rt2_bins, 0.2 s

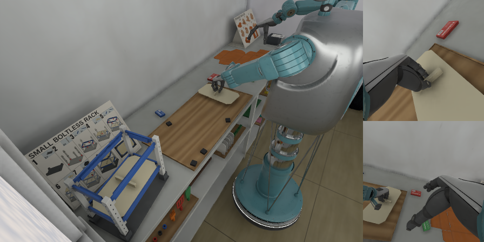R 412 -301 354, 8 39 -92, 99 -15 2, 96, tips 15 -12 123, 21 106 124, 4 106 125. L 522 -79 59, 0 -1 -100, -100 1 0, 5, tips 15 -36 125, 22 -56 126, 4 -56 126. Base. Camera -159 935 835, 55 -52 -65, -72 -69 -6

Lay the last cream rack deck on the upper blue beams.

0 128 128 128 128 128 128 0 128 128 128 128 128 128 128 128 128 128 128 133 128 128 128 255 128 128 128 128 128 128 128 128 128 128 128 128
